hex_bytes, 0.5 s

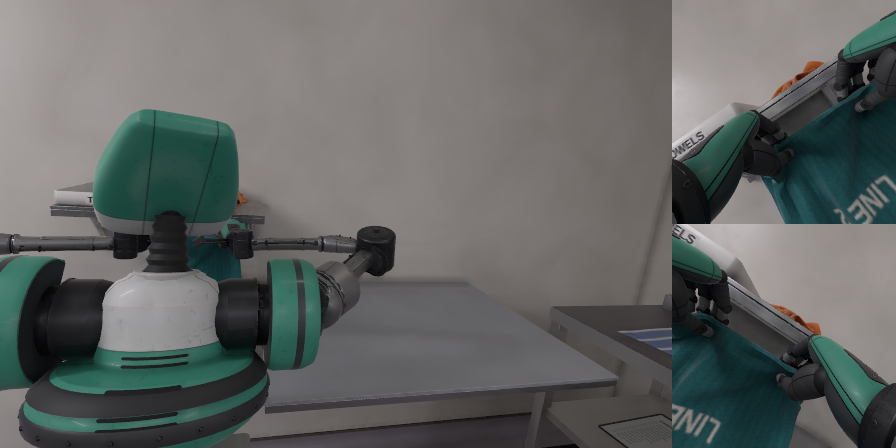R -322 294 1075, -36 67 65, -26 -74 62, 2, tips 15 45 122, 23 61 126, 4 62 126, -13 59 121, -28 56 109. L -457 293 1039, 1 66 75, 6 75 -66, 1, tips 19 -44 122, 21 -61 126, 3 -59 126, -13 -52 122, -28 -54 109. Base. Camera 1354, 2 19 98, 100 -9 0

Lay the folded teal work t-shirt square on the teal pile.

78084CA8785A7FD7FDFFF80080080080080080080080080080080080080080080077E7BDA867AA7FB7FDFFF800800800800800800800800800800800800800800800800800800
